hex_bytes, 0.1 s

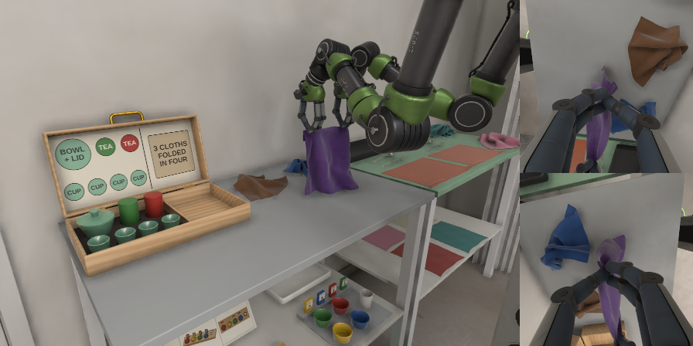R 291 212 1150, 1 100 0, 55 0 -84, 0, tips 0 -6 145, 12 8 146, -12 6 147. L 160 209 1050, 0 100 1, -68 -1 73, 0, tips 0 4 145, 12 -6 146, -12 -7 147. Base. Camera 1290, 0 32 95, 100 1 0

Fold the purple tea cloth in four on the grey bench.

7E9805766800800800FFF80080080080080080080080080081980776A800800800FF9800800800800800800800800800800800800
